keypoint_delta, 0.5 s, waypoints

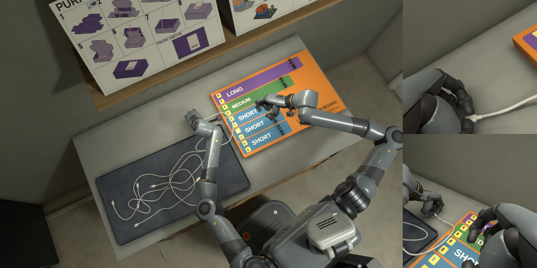R 202 1331 490, -37 87 -33, -66 0 75, 13, tips 18 26 108, 26 67 109, 6 44 75, -13 40 66. L -98 1510 520, 8 100 3, 59 -3 -81, 0, tips 17 -36 105, 25 -56 108, 6 -44 72, -13 -41 64. Base. Camera 1508, -5 96 29, 100 5 0

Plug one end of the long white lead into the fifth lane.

R500500500498500503503500497t500500500i500500500m500499500r500500500 L500500500t502493497i499510495m500500495r500500495 B500500500
